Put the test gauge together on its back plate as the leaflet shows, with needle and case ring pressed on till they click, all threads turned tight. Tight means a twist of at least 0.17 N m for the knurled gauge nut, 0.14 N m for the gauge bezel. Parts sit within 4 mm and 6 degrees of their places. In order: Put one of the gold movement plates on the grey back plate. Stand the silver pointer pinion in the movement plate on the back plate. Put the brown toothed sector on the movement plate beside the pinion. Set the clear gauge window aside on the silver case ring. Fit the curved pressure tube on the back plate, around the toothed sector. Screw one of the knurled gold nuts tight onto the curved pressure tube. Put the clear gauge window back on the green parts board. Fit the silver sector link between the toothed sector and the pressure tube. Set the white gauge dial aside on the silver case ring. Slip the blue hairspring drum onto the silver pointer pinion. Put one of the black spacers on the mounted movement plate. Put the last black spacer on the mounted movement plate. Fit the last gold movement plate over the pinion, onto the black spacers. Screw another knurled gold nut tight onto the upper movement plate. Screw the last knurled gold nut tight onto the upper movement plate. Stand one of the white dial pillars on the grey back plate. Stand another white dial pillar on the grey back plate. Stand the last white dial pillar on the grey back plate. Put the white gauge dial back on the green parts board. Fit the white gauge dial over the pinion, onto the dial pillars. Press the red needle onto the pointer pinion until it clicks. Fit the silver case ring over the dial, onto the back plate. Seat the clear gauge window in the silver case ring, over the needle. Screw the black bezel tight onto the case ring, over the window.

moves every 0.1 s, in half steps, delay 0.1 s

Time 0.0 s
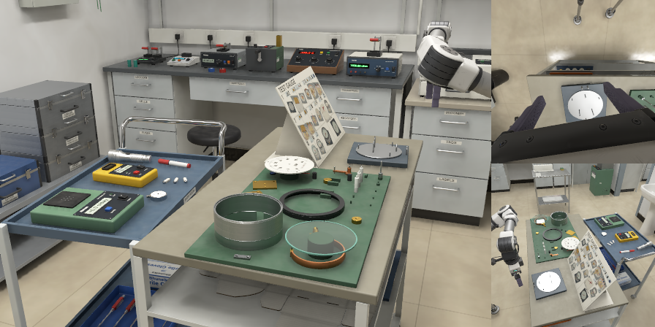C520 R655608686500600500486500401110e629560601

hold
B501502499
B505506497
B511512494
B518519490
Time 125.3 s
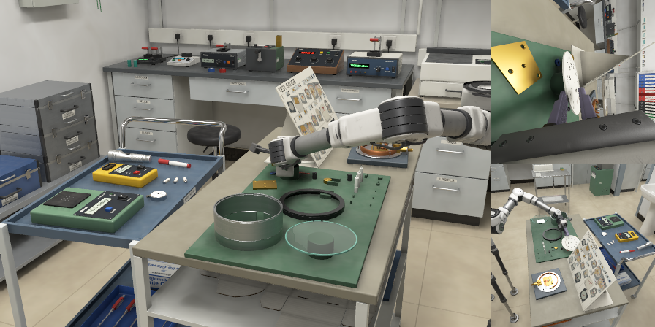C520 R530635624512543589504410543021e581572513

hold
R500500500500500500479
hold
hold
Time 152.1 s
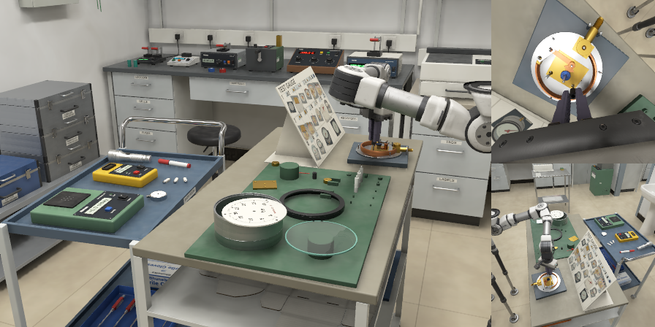C520 R608640683500600500549500413012e569573601

R500512500
R500510500
R500510500
R500510500
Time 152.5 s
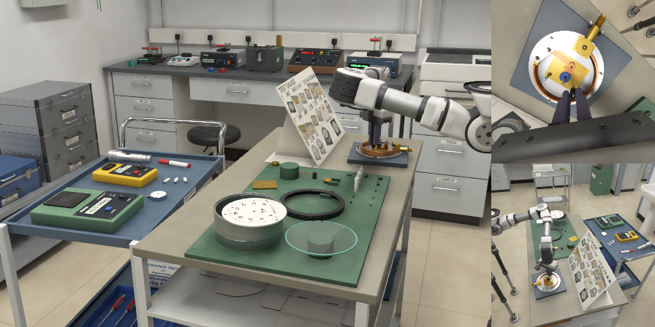C520 R608642683500600500549500413012e569574601

R500512500
R500512500
R500512500
R500508500
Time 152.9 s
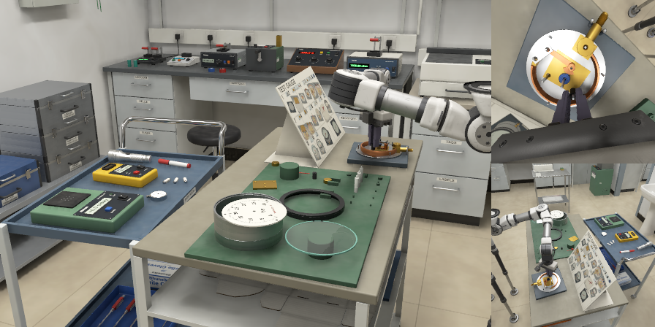C520 R608644683500600500549500413012e569575602

R500504500
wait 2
R500502500500500500510
R500502500500500500507
hold
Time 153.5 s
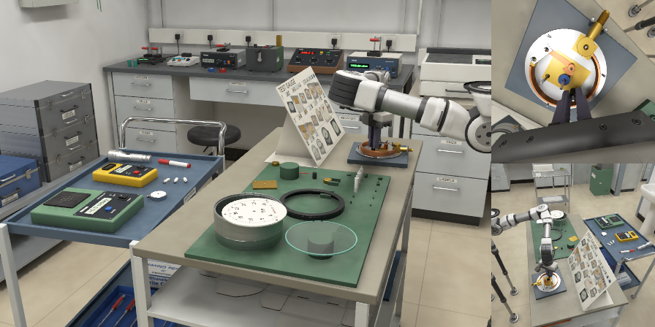C520 R608646682500600500549500413012e569575602

hold
hold
hold
R500486500
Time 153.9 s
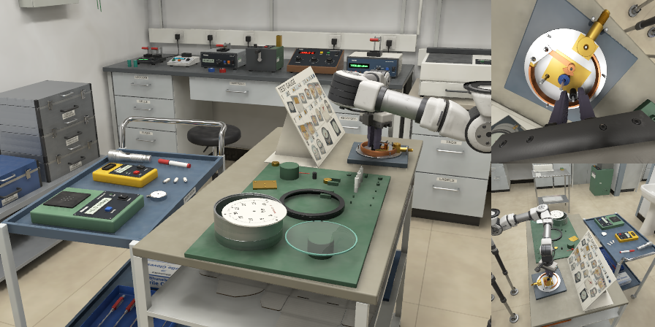C520 R608646682500600500549500413019e569575602

R500460500
R491438492500500500506
R475426476498498499500
R453442458498496499500
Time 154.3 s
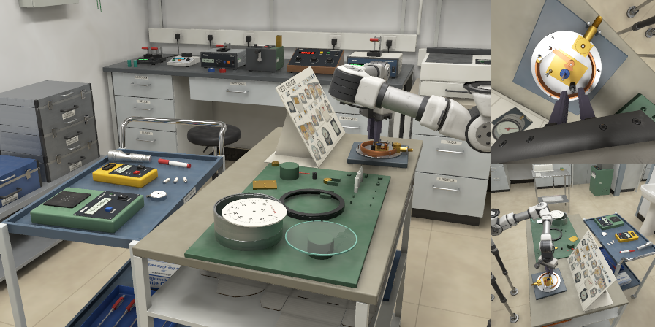C520 R607637681500600501549500413019e569572600

R434476441500492500500
R423506432500492500500
R421516429500492500500
R421516429498492499500
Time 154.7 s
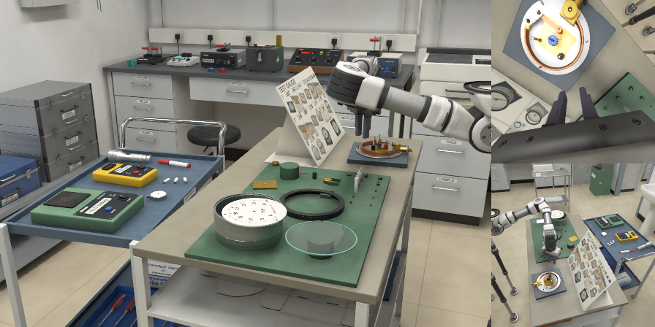C520 R595632671500600501553500415025e565569586

R421516429498492499500
R420516429500492500500
R420516429500492500500
R420516429500490500500
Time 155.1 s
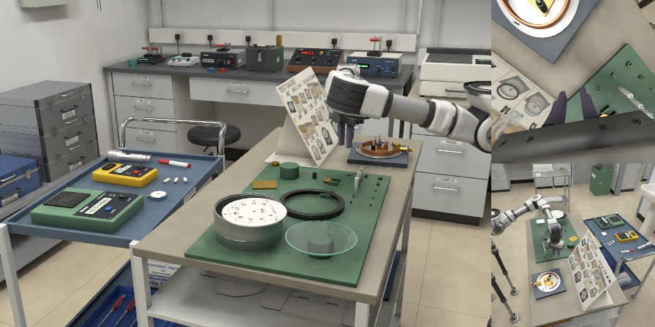C520 R577636654501600501558500419025e563571567

R421516429498490499500
R421516429499492502500
R421516431499492502500
R434524441500494500500
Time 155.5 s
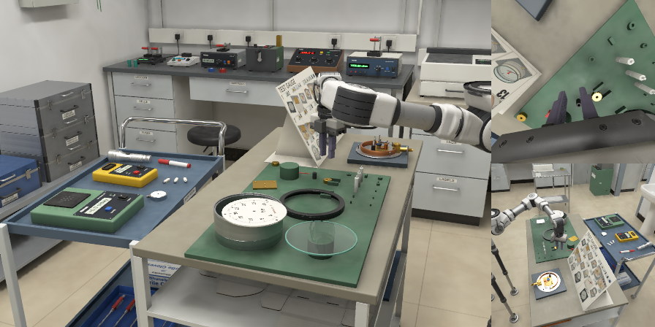C520 R562639642501600500563500422025e563574551

R456536461500496500500
R478534480
R491518492
hold
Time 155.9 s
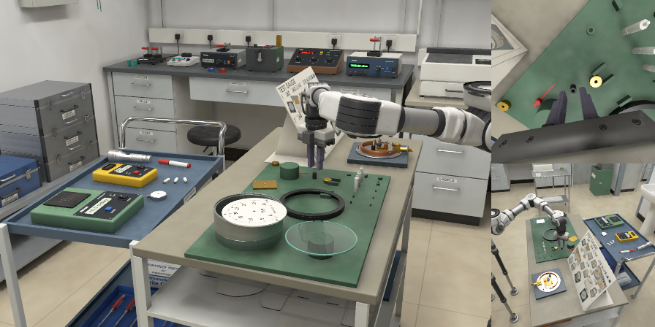C520 R552645632501600501565500424025e565577543

hold
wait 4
R499510502500498500500
R498520504
R498524504
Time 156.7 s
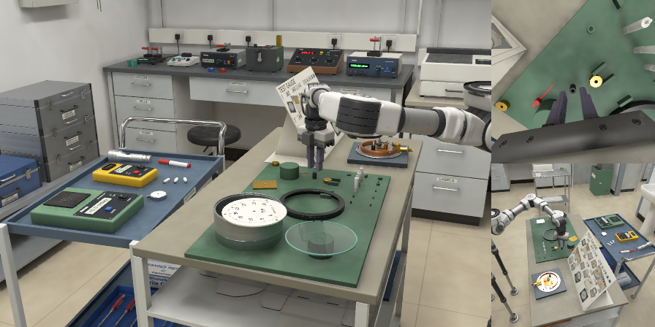C520 R552646632501600500565500424025e564578543

R499520502
R501512498
hold
hold
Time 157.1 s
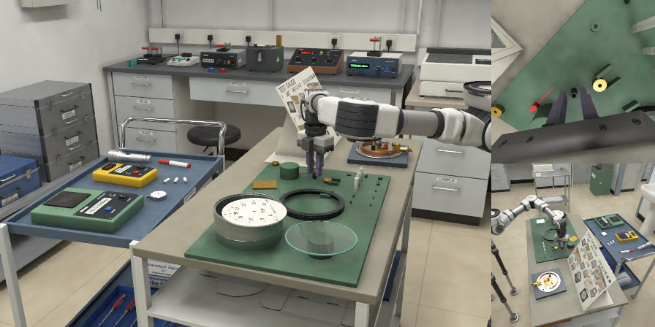C520 R552650633501600500566500425025e564580544

R500500500500500500475
hold
hold
hold
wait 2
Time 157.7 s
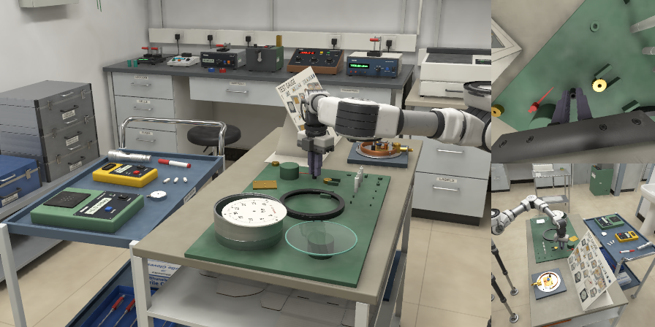C520 R552650633501600501566500425013e564580544

hold
R500490500
R499478502
R505452504
R512434512498496499500
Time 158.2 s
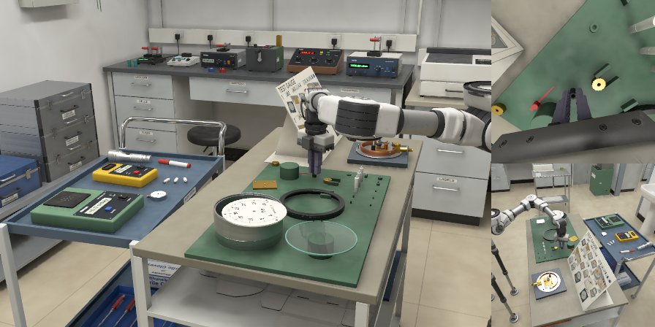C520 R552648633501600501566500425012e564579544

R536436537498490499500
R558454562500484500500
R574472577500480500500
R577482583500478500500
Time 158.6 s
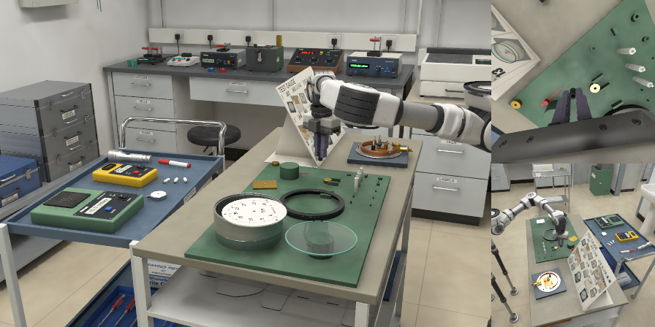C520 R559636640501600500571500429012e564572550

R581488585500478500500
R581488585500478500500
R581488585502478501500
R579486584502478501500
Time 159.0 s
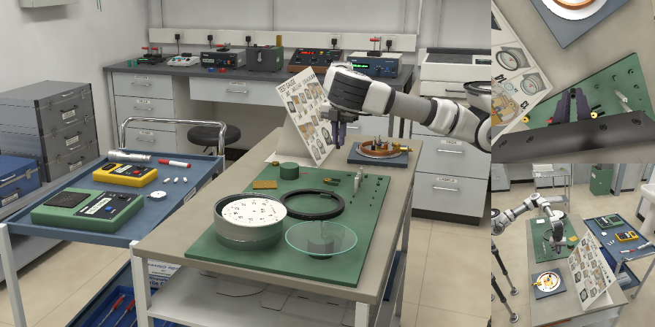C520 R575633657500600499581499441012e564568568

R579486584502478501500
R579488584500478500500
R581488585500480500500
R581488585501480498500
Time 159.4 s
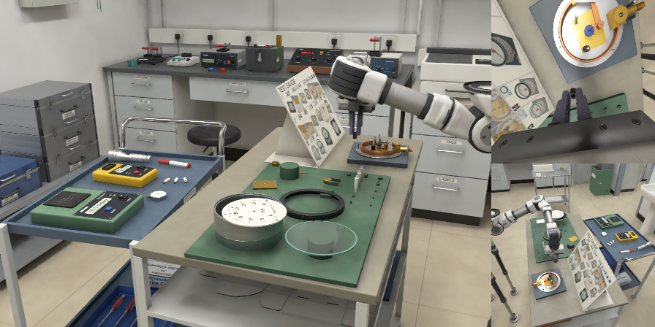C520 R591630675500600500589500455012e567565588

R579492584503478499500
R575502578502478501500
R554524556502486501500
R530542532502492501500
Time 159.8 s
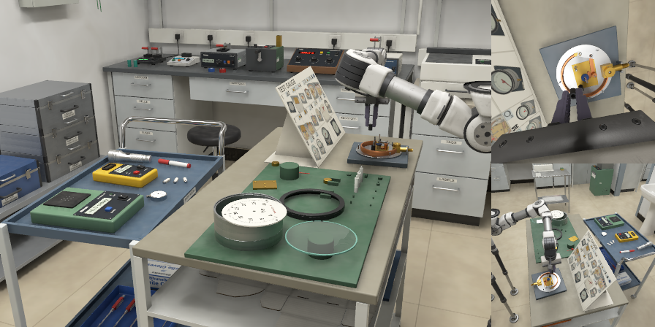C520 R608629692500600500595500469012e575564608

R508536512
hold
hold
hold
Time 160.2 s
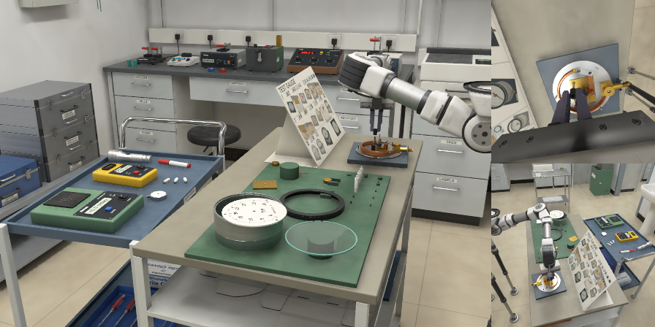C520 R612635696500600500596500473012e577567613

hold
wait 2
R500502500
R500506500498500499500
R500508500
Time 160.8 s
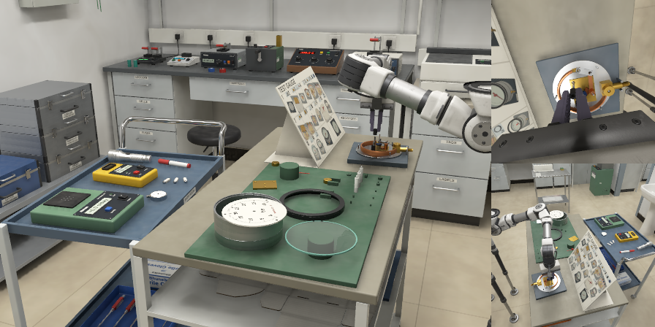C520 R612635696500600500596500473012e577567613

R500508500
R500508500
R503508499
R502510501
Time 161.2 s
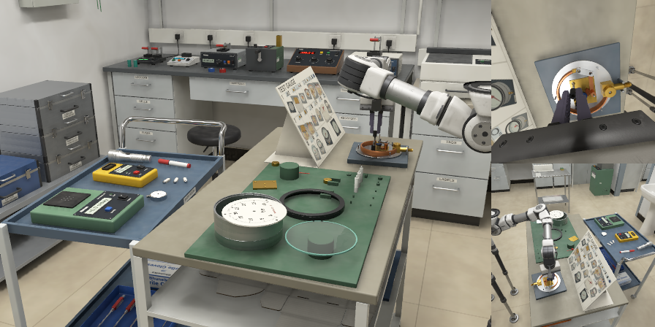C520 R612637696500600500596500473012e577568613

R500512500
R500512500
R500510500
R500510500
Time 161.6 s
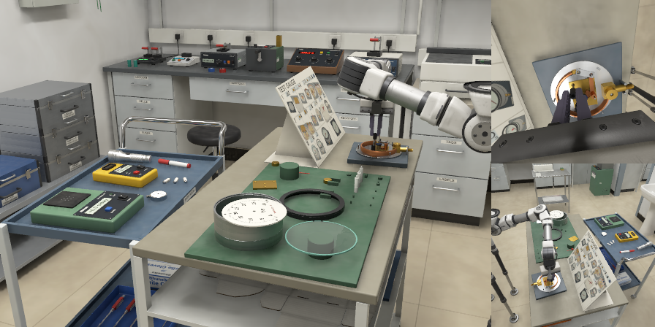C520 R612639696500600500596500473012e577569614

R500512500
R500512500
R500512500
R500510500
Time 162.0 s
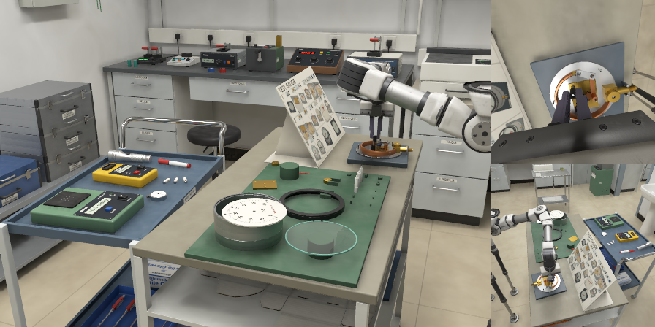C520 R612642696500600500596500473012e577570614

R500510500
R500512500
R500512500
R500512500
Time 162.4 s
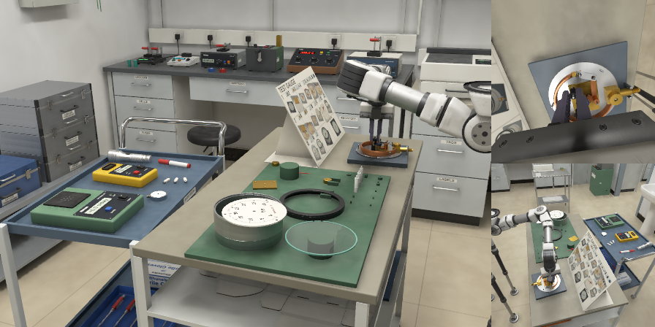C520 R612644696500600500596500473012e576571614

R500510500
R500508500
hold
hold
R500504500500500500510
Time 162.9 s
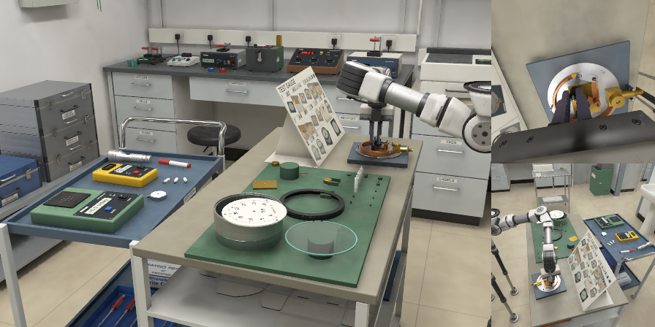C520 R612646696500600500596500473012e576572614

R500504500500500500507
hold
hold
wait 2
R500484500
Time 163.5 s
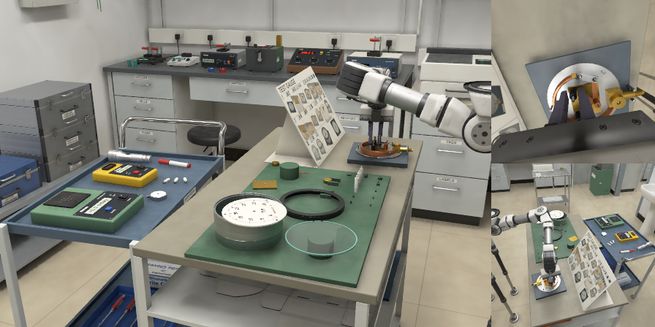C520 R612646696500600500596500473019e576572614

R500460500
R492434492500500500540
R478418480498498499540
R458426460500496500540
